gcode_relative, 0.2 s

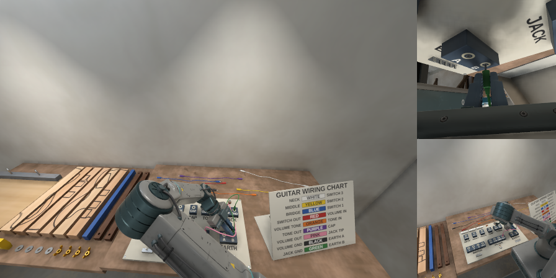R 342 67 68, -36 -64 -68, 86 -50 1, 11. Base. Camera 13 155 770, 85 5 -53, 6 -100 0

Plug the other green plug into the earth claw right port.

G91 G1 X0.3 Y-0.1 Z-7.5 A0.0 B0.0 C0.0 S0.3
